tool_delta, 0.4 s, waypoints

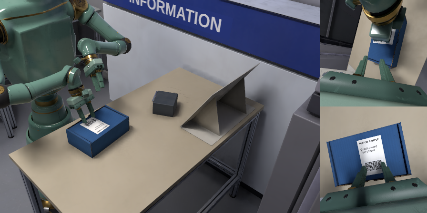R -294 854 1090, 31 93 -20, -58 2 -81, 42. L -254 759 1202, 35 67 -66, -57 71 42, 34. Base. Camera 961, 2 58 81, 100 -3 0

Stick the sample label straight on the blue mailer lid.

R495501515501500500500 L500500500500500500500 B500500500
